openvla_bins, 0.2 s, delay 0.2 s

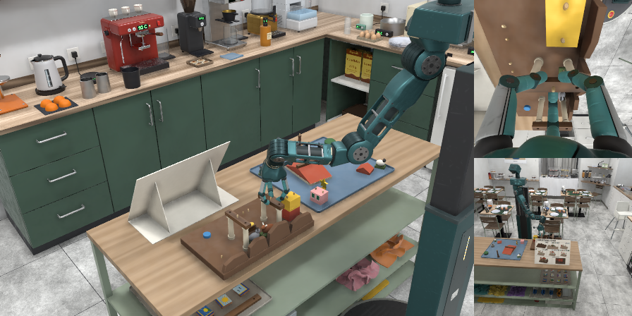R 130 147 1704, 2 88 47, 19 45 -87, 27, tips 0 -20 151, 17 10 151, -23 13 153. Base. Camera 1111, -4 -87 -49

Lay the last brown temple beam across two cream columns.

128 128 128 128 128 128 75 128 121 130 135 132 129 121 131 130 128 128 128
